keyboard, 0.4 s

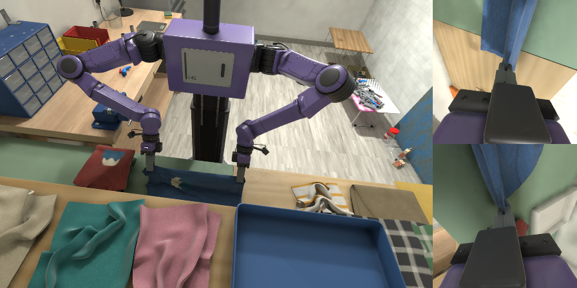R -233 807 541, -5 86 -50, -10 -50 -86, 4. L 148 807 499, -6 87 -50, 10 50 86, 4. Base. Camera 1686, 5 76 65, 100 -6 0

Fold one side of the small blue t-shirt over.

R> d3 f26 w23 i1 x4 L> d3 f26 w23 i1 x4
